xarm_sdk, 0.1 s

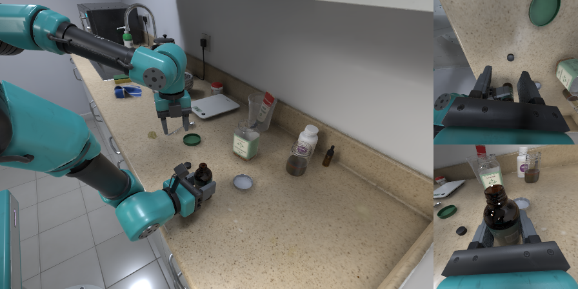R 651 -257 60, 98 13 -14, 13 -99 1, 47. L 663 -86 150, 0 0 -100, 95 -30 0, 50. Camera 421 -617 518, 48 64 -61, 81 -59 2
right.set_servo_cartesian([651.3, -257.2, 60.0, 176.8, -82.2, 10.6])
right.set_gripper_position(426)
left.set_servo_cartesian([662.6, -86.0, 150.2, -179.9, -0.1, 72.3])
left.set_gripper_position(454)

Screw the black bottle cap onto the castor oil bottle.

right.set_servo_cartesian([649.6, -256.1, 48.0, 176.3, -82.1, 11.1])
right.set_gripper_position(338)
left.set_servo_cartesian([666.5, -96.6, 130.2, -180.4, 0.1, 81.3])
